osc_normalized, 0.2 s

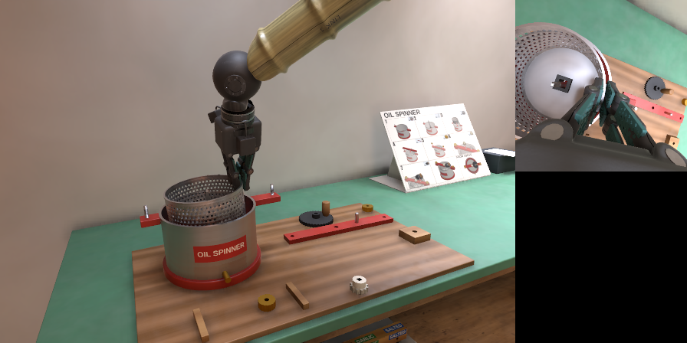R 896 -195 196, 34 -15 -93, -19 -98 9, 6. Camera 300 163 410, 79 -54 -28, -58 -82 -5

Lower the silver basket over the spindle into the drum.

[-0.003, 0.001, -0.129, -0.008, 0.007, -0.003, 1.00]
